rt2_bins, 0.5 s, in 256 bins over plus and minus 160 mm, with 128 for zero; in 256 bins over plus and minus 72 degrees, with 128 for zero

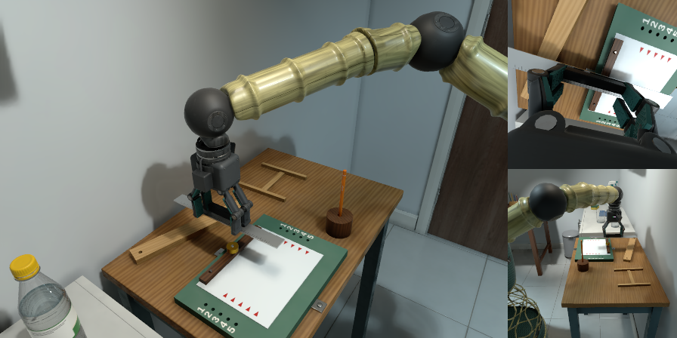R 757 238 886, -1 0 -100, -100 -8 1, 89. Base. Camera 308 639 1375, 56 -63 -53, -76 -64 -4

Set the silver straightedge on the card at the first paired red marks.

0 92 129 120 129 128 216 74 128 128 128
